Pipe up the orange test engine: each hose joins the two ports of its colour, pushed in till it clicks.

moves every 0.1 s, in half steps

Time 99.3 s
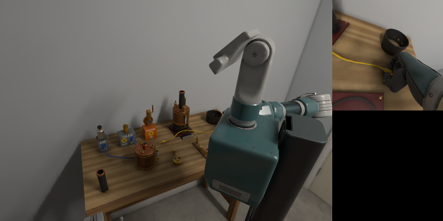C530 R591679493476597494488503599001t518536606i518558607m507545561r490544555l477542550e656592418

Rm500500501l501499501
hold
R497500500
hold
R497500500
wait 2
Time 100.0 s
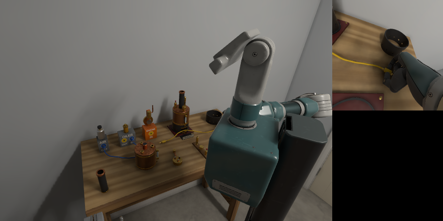C530 R591679494476597494488503599001t518536606i518558607m507545562r490544556l478542550e656592418

Rt500506497i501493496
Rt501500500i500499500
Rt500499500i500501500
Rt500499500i500502500
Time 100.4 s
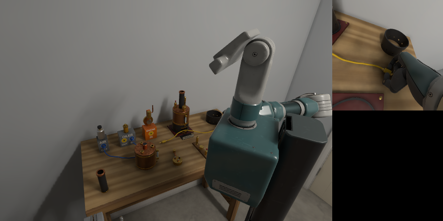C530 R591679494476597494488503599003t518534606i518560608m507545562r490544556l478542550e656592418

Rt500498500i500502500
Rt500497500i500502500
Rt499493500i499507500m500499504r500498504l501498502
Rt499494500m500498507r500499504l501498505
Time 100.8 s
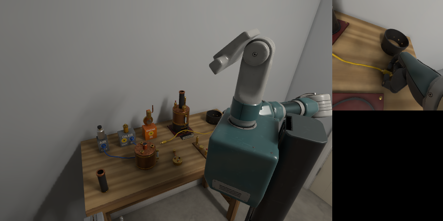C530 R591679494476597494488503599011t517529606i518565607m507544565r490542558l478540552e656592418

Rm500499508r500499504l500499504
Rt500498500m500500506r500497504l500499506
Rm500500505r500498504
Rr500499505l501500504
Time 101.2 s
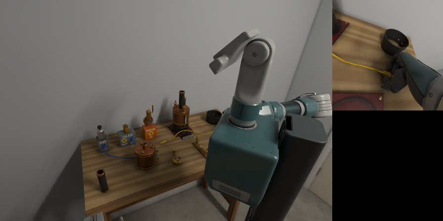C530 R591679494476597494488503599015t517526606i517568607m507543573r490540563l478539558e656592418

hold
hold
R494496498
R488492499
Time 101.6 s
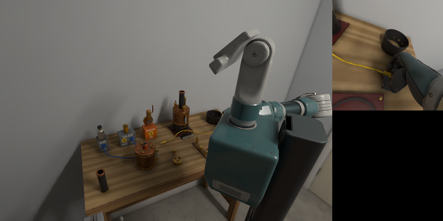C530 R590678494476597494489503599015t517526606i517568607m507543574r490540566l479539560e656592418

R475484497
R457472494
R440464484497498498500
R428462471492496497500e490498532
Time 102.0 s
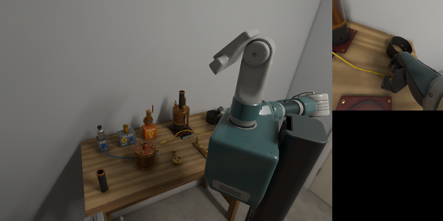C530 R581672491477597492488505599015t517526606i517568607m507543574r490540566l479539560e655592420

R422462454486494495500e488494538
R420462441482494494500
R417466434480492493500
R417470434480490491500e469496571
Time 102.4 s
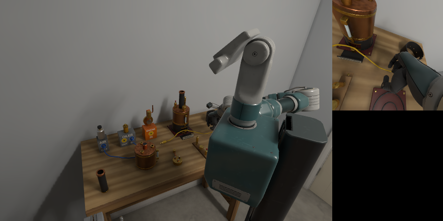C530 R564664478482596479483518597015t517526606i517568607m507543574r490540566l479539560e652590430

R413476436481488492500e459506582
R407486441483488493500e447514595
R402494445485488494500
R398500447487488494500
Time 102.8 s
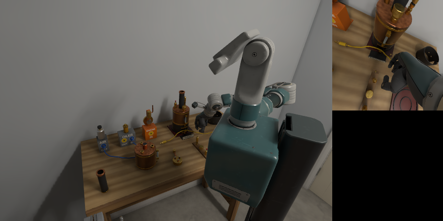C530 R545661465490594467476530592015t517526606i517568607m507543574r490540566l479539560e640592451

R397502452493488495500
R398502460497488498500
R397504476507488500500
R396506495521488505500
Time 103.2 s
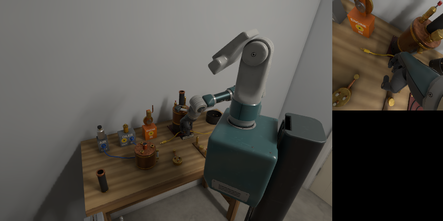C530 R523662459495595468468529591015t517526606i517568607m507543574r490540566l479539560e616594472

R397506510532490510500
R401508518535490513500
R417506517531492512500
R445504512523494509500e445502515
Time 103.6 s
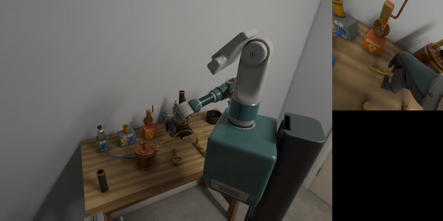C530 R503664464489599490461505592015t517526606i517568607m507543574r490540566l479539560e593597481

R471502506515496506500e471500506
R489500502
hold
hold
hold
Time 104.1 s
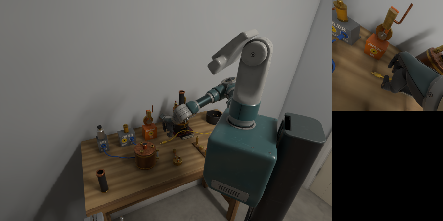C530 R500664465487599494460500592015t517526606i517568607m507543574r490540566l479539560e589597482

hold
hold
R505498496
hold
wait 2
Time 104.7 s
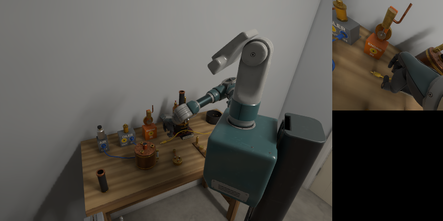C530 R501664465487599494460500592015t517526606i517568607m507543574r490540566l479539560e589597482

R498510496500498500500
R496524495500496500500
R495540494500494500500
R493550493500492500500
